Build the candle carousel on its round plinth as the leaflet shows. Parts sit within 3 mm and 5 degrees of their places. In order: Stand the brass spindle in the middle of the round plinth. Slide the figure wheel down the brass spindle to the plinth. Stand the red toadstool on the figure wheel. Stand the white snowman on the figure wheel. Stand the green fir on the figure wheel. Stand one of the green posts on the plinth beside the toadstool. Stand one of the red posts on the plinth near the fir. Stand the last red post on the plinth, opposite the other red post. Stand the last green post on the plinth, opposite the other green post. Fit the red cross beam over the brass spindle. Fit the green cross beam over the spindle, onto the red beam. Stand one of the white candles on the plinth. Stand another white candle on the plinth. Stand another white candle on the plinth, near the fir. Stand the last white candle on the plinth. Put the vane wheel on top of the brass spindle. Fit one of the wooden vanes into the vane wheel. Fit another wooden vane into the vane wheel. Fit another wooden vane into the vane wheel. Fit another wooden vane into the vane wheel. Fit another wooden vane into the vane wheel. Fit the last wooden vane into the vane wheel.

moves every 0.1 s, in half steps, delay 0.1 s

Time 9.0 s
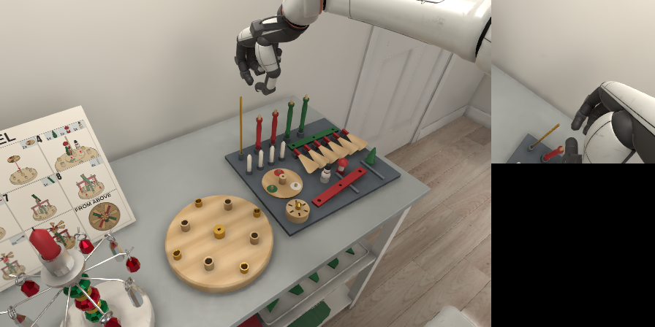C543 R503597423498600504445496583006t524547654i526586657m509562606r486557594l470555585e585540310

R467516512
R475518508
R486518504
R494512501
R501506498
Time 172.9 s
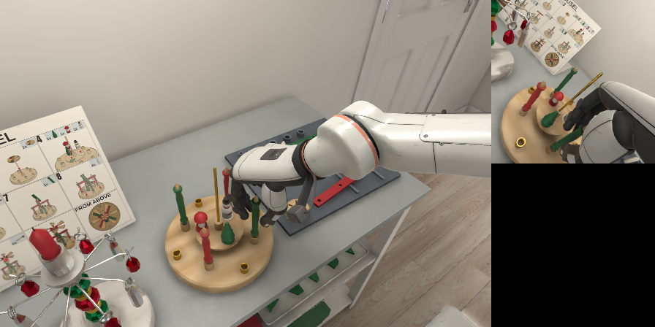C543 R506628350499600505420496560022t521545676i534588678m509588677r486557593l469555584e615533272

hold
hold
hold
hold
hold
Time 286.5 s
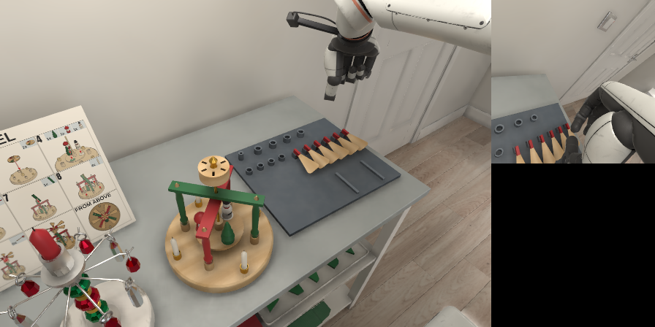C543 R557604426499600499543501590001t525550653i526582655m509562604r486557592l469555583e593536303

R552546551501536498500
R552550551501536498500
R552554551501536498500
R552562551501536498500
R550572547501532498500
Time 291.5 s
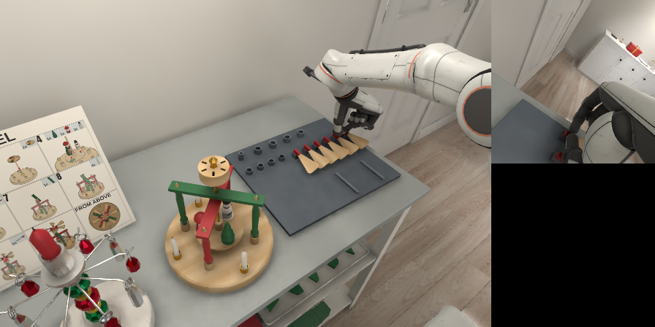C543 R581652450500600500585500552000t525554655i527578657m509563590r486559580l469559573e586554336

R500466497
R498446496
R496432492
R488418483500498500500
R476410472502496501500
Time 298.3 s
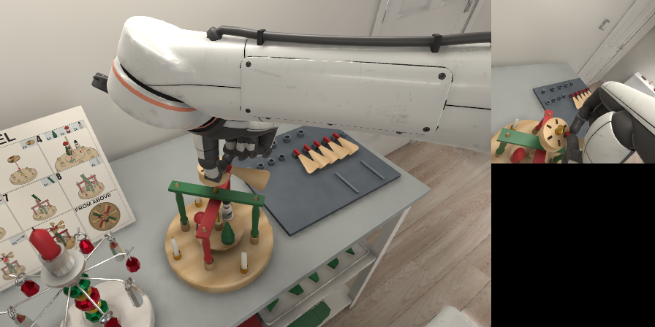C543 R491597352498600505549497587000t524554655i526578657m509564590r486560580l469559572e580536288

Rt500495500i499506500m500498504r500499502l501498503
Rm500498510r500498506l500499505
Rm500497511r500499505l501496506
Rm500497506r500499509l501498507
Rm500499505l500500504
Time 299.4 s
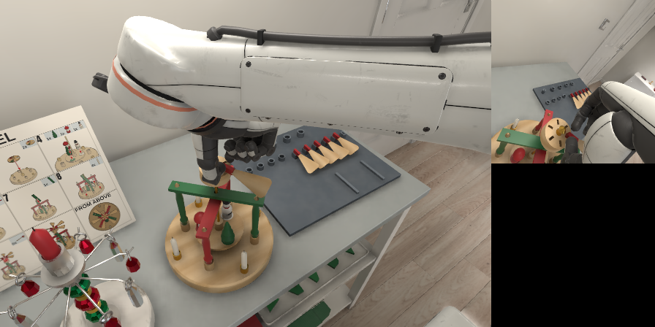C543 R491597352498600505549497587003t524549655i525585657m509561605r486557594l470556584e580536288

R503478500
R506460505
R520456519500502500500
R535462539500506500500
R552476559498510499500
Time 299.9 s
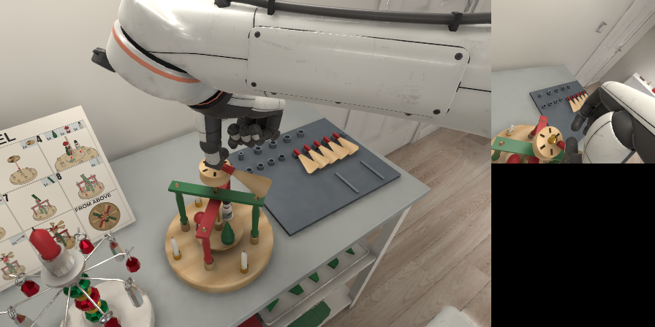C543 R495588356498600505550497586003t524549655i525585657m509561605r486557594l470556584e582536288

R565488572498512499500
R569498576500512500500
R569504576500512500500
R567512576500512500500
R567514576500512500500
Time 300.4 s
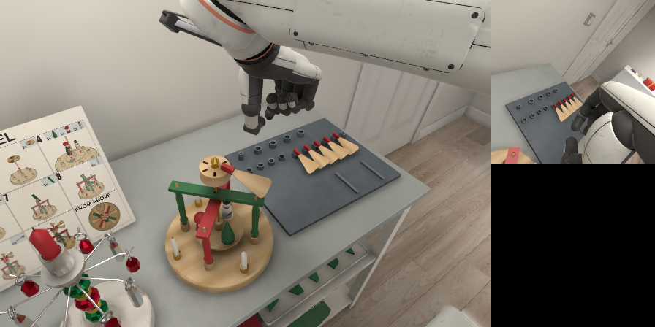C543 R513589376498600503560499580003t524549655i525585657m509561605r486557594l470556584e586535292

R568518578501514498500
R569522576501514498500
R566524573501512498500
R566526573501512498500
R565530575501512498500
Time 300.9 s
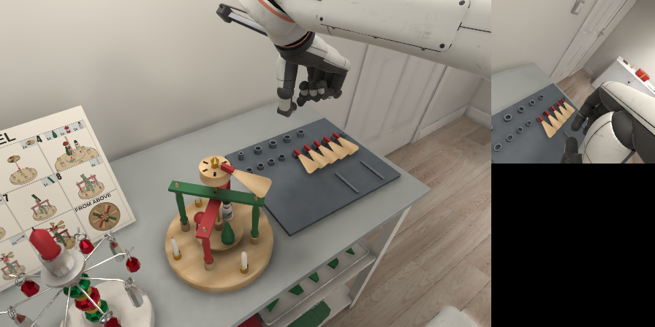C543 R531595397499600501569499573003t524549655i525585657m509561605r486557594l470556584e587536297

R564532574501512498500
R563534571501512498500
R563538571503512500500
R562542570502512501500
R560544568500510500500
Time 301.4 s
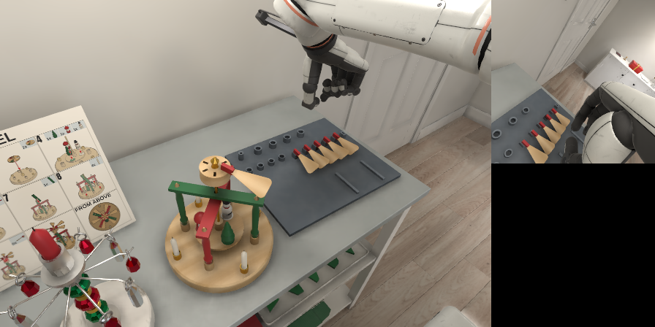C543 R549605418499600500577500564003t524549655i525585657m509561605r486557594l470556584e586538307

R559548567501510498500
R557552566503512500500
R554556560503510500500
R551562558501510498500
R549572554501510498500
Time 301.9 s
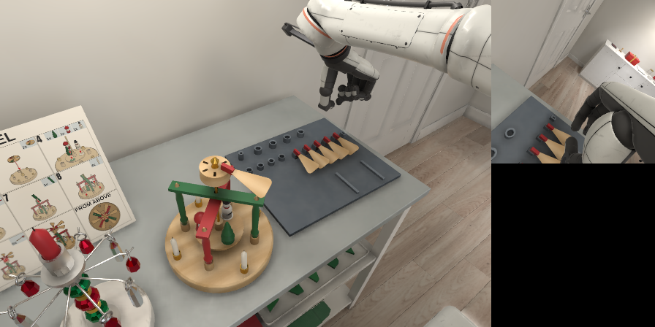C543 R564620435499600499583501556003t524549655i525585657m509561605r486557594l470556584e585544320

R544576550503508500500
R535582539503506500500
R525584529503504500500
R513572516
R503550505
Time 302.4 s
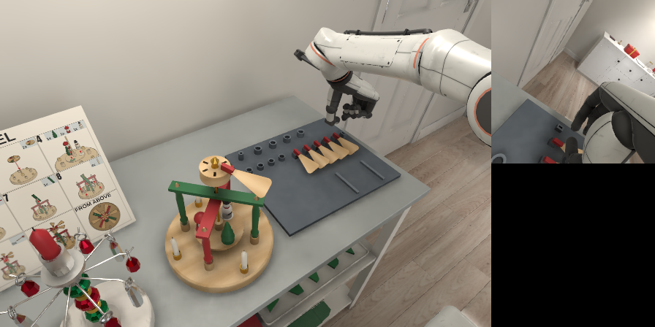C543 R573642446499600500585501552003t524549655i525585657m509561605r486557594l470556584e584551331

R500524500
hold
R500500497500502500500
R500498497
R501498498500500500500
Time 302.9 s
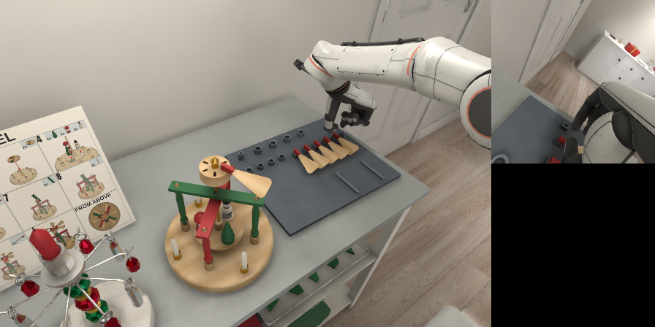C543 R573645446500600500586500551003t524549655i525585657m509561605r486557594l470556584e584551332

R501500498
R500514497
R500528497
R500532497
R501524498
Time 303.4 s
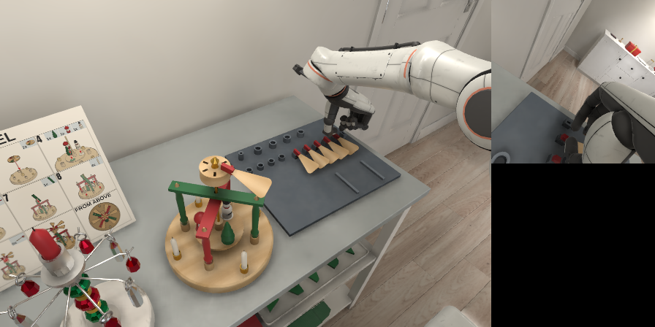C543 R573650446500600500586500552003t524549655i525585657m509561605r486557594l470556584e583552333

R501512498
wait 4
R500498497
hold
hold
hold
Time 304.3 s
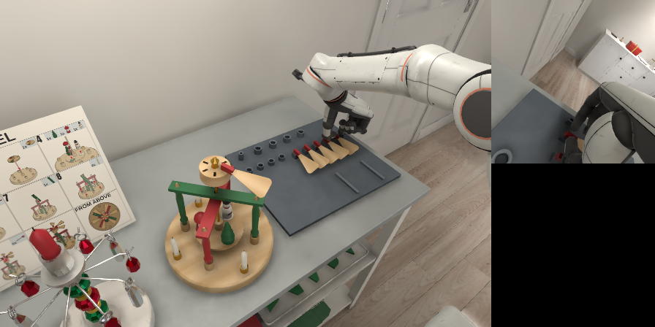C543 R573652446500600500586500552003t524549655i525585657m509561605r486557594l470556584e583553333

Rt500505500i501494500
hold
Rt500505500i501494500
Rt500504500i501494500
Ri501494500
Rt500500499i500498499
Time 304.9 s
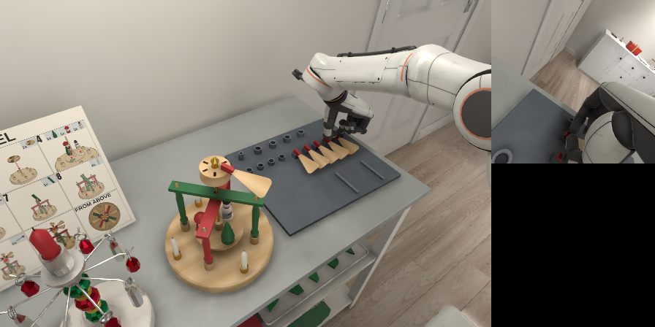C543 R573652446500600500586500552000t524554656i527577658m509561605r486557594l470556584e583553333

Rt500503497i500497496m500500498r500500497l501500498
Rm500500496r500500496l501501497
Rt501506498i501495498m500500496r500500496l501500496
Ri501494498m500500496r500500496l500501497
Rt501507498i501493498m500500496r500500496l500501497
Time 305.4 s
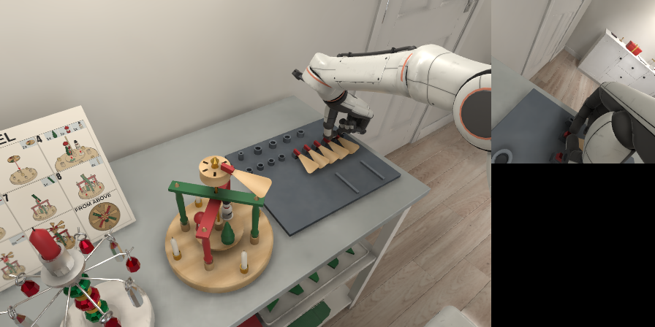C543 R573652446500600500586500552000t524554655i526577657m509562601r486557590l470556580e583553333

Rt501507497i501493497m500500496r500500496l500501497
Rt501508496m500500496r500501496l500501497
R500490497t501509496i502492496m500500496l500501497
R500474497i502491495m500501496r500501497l500501497
R500454497t501510495m500501497r499501497
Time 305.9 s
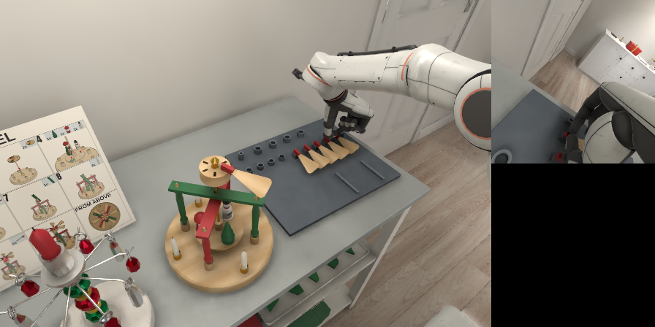C543 R572651445500600500586500552000t525554655i527577658m510562595r486558585l469558576e583553333

R498438496500498500500t501510495i501490495m500501497l500501498
R492422491500494500500m500501497r499501497
R483410480502490501500
R473406467502486501500i502490494m500501498r500502498l501500499
R463412456502480501500
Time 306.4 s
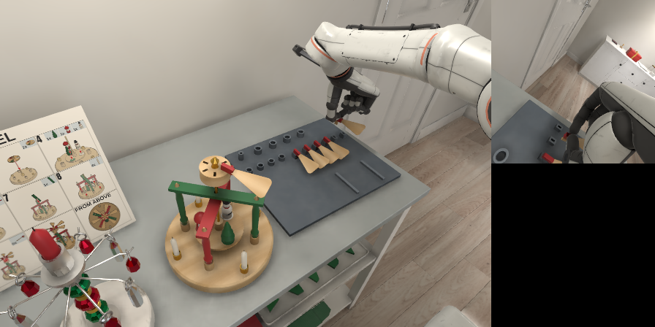C543 R568628441499600501581500558000t524554655i526577658m510564590r485559581l469559573e586546323

R458422450500476503500
R451426443502472504500
R446432440502468504500
R444440436502468504500
R443446434501468506500
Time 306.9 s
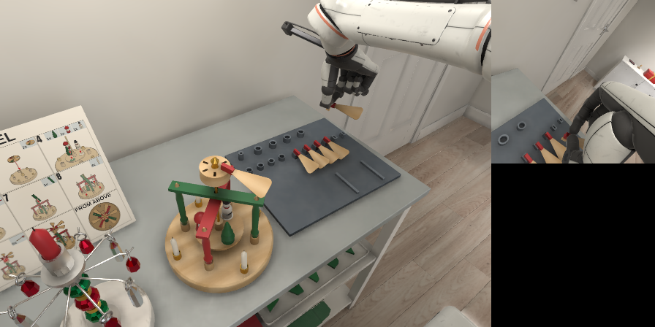C543 R554609426496600503563500578000t524554655i526577658m510564589r486560580l469559573e591537305

R440450432501466506500
R438454430501464506500
R440458429498464506500
R440462429498464506500
R438466430499464507500
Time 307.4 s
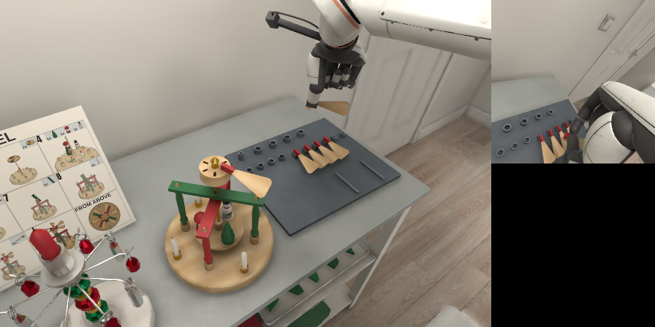C543 R537597407492600502534501594000t524554655i526577658m510564589r486560580l469559573e598533290

R437470429499464507500
R437472432498464506500
R437476432496464507500
R437478432496464507500
R438480430496464507500
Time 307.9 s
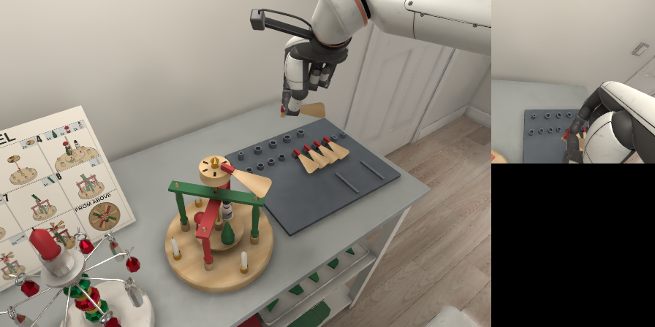C543 R520591390488599498503502600000t524554655i526577658m510564589r486560580l469559573e603532282

R435484431496462507500
R437488432496464507500
R437492432496464507500
R437496432495464506500
R437504435495464506500
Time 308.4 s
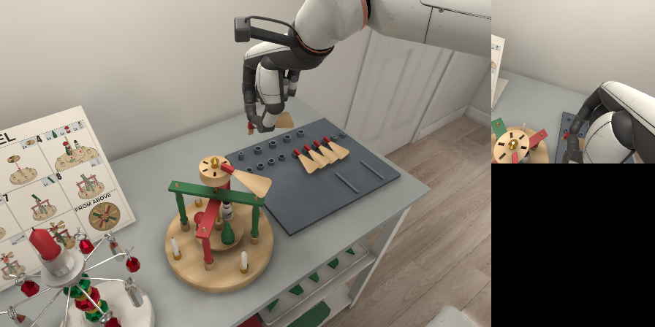C543 R501587368485598491465504594000t524554655i526577658m510564589r486560580l469559573e606532279

R448514447496470505500
R464524462496480505500
R479522478496488505500
R494512492
hold
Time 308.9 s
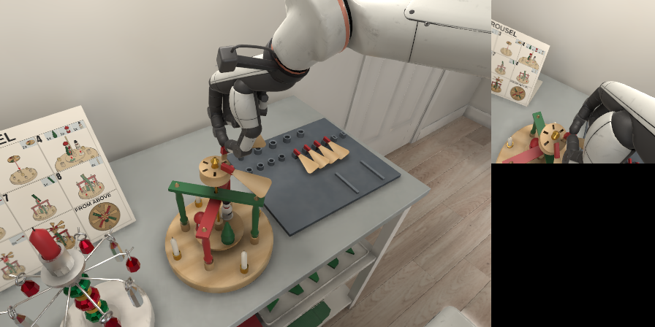C543 R492592358486598486449505586000t524554655i526577658m510564589r486560580l469559573e605532280

Rt503510495r500501499
hold
hold
hold
R503500503
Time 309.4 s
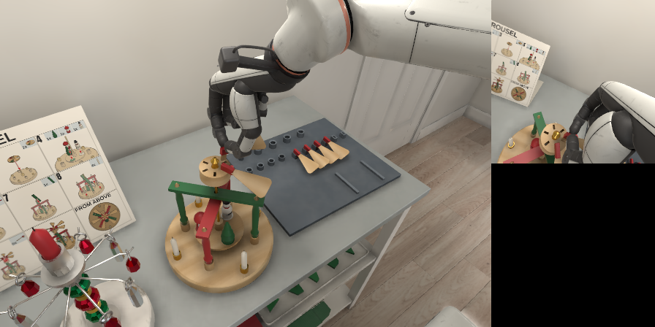C543 R492592359485598486449505586000t524554655i526577658m510564589r486561580l469559573e606532280

hold
hold
hold
R504500498503502505500
R507502495507504514500
R508504494507504516500
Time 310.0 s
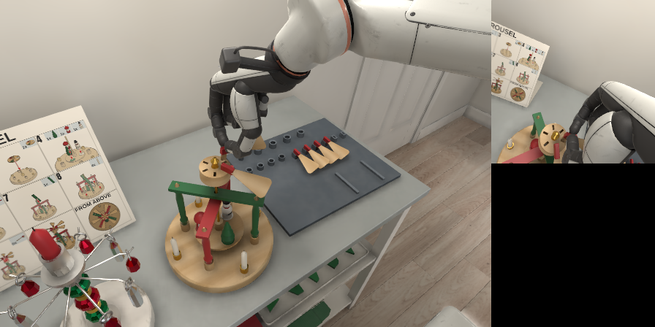C543 R492592359482598488450502587000t524554655i526577658m510564589r486561580l469559573e608532278

R507506498505502512500
R504506501
R503504503502500501500
R503504503
R503502503
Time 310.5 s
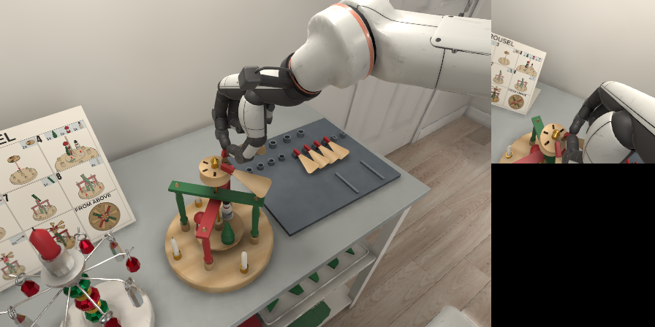C543 R492594359475596491451495587000t524554655i526577658m510564589r486561580l469559573e612533275

R502502501501500498500
R500502500504500493500
R497502497507502488500
R494502495511502483500
R494502495511500483500
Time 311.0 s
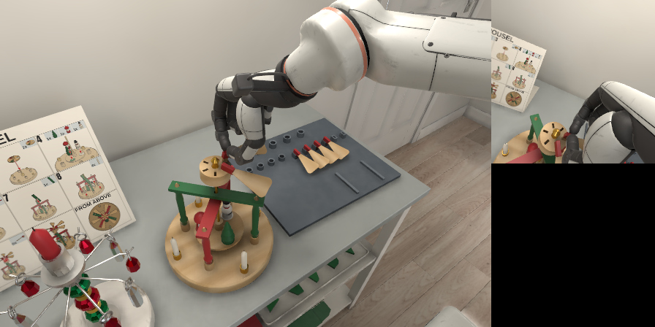C543 R492595359481598495452495587000t524554655i526577658m510564589r486561580l469559573e610533277

R495504496509500486500
R500508497505500491500
R501508498
R502506501
hold
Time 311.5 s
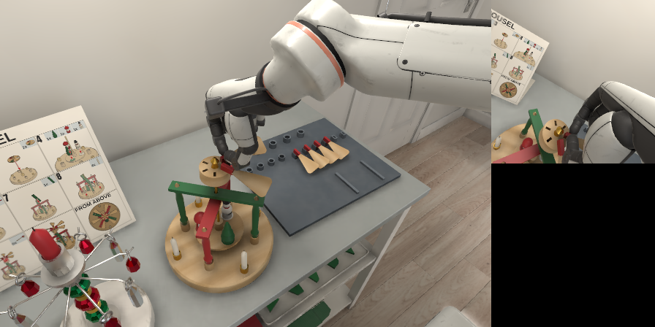C543 R492597358490599501451494587000t524554655i526577658m510564589r486561580l469559573e608532279

hold
R503498500
hold
Rt502505497i501495497
Rt499500500i500499500
Rt500499500i500501500
Rt500498500i500502500
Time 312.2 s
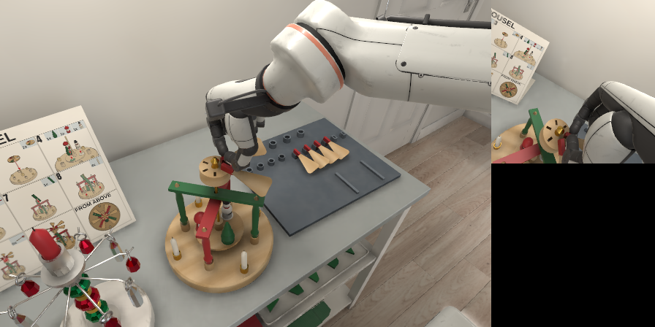C543 R491597358490599501451494587000t524553655i526577658m510564589r486561580l469559573e608532279

Rt500497500i499503500
Rt500495500i499507500m500500503r500498503l501498503
Rt500497499i499506499m500498510r500499505l500499505
Rt501499499i500504499m499497511r500495507l500498504
Rm499497507r500498508l501498508
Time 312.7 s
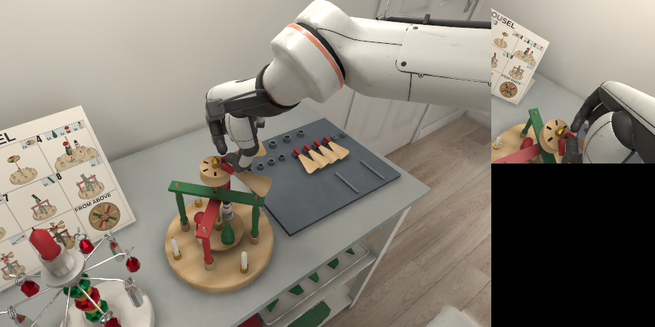C543 R491597358490599501451494587003t524549655i525584657m510562596r486559584l469558576e608532279

Rm500499505r500499507
Rm500500503
Rm500500503r500500503l500500503
Rm500501503r500500502
hold
Rr500500501
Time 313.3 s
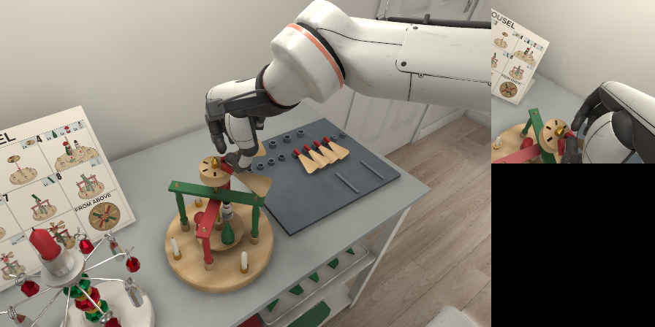C543 R491597358490599501451494587002t525549654i526584657m509561604r486557593l470555584e608532279

R503486500
R503466500
R512454510500506500500
R528458531500516500500
R544468550498526499500
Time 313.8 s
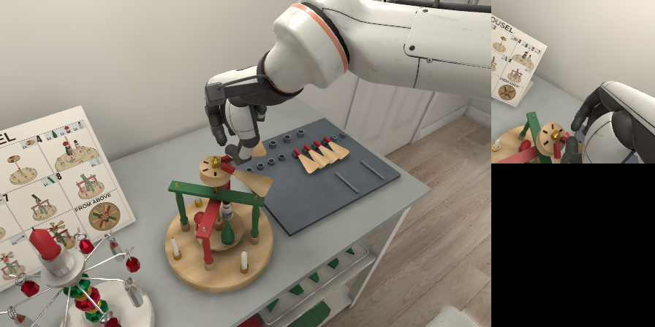C543 R493590360490599501454494589002t525549654i526584657m509561605r486557594l470555585e608532278

R555484562500534497500
R560496568500538497500
R562506570500538497500
R562512570499536494500
R563516571499538494500
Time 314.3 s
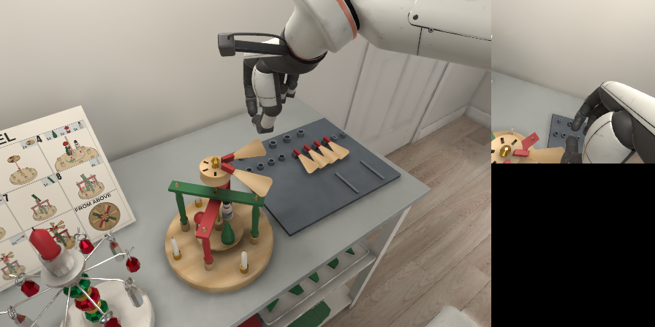C543 R509588378491600503485496599002t525549654i526584657m509561605r486557594l470555585e605532280

R562520570501538496500
R563524568501538496500
R563528568498538496500
R563530571498538496500
R562532570501538496500
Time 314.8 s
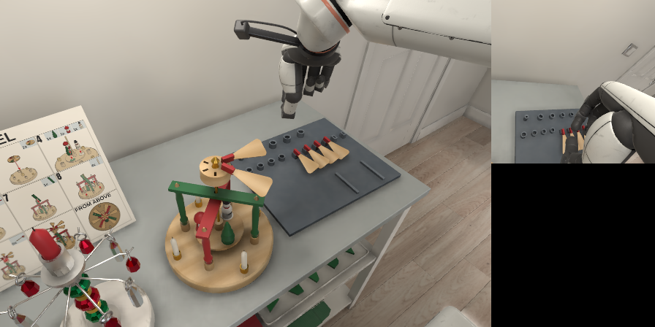C543 R525594397495600503520498598002t525549654i526584657m509561605r486557594l470555585e598533288

R562536570501538496500
R560540568500538497500
R562546570498538496500
R563550571498538496500
R560554568500536497500
